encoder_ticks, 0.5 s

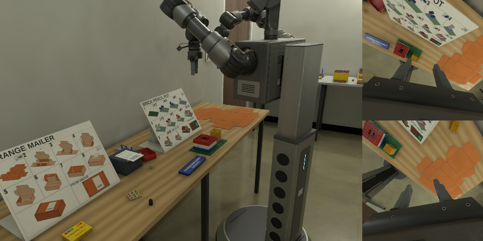R joints 131 18 -107 115 -69 34 119, 439 -119 400, 0 0 -100, 93 -36 0, 55. L joints 134 17 -111 115 -65 34 37, 440 121 400, 0 0 -100, 49 -87 0, 55. Torso joints 763. Base. Camera -629 1229 633, 69 -65 -32, -69 -73 -3
3541,2254,825,3359,1260,2431,3398,55,3568,2245,784,3362,1303,2439,2473,55,763,0,0,2048

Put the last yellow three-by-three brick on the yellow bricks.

3541,2252,827,3360,1261,2431,3400,55,3568,2248,784,3364,1303,2439,2473,55,763,0,0,2141
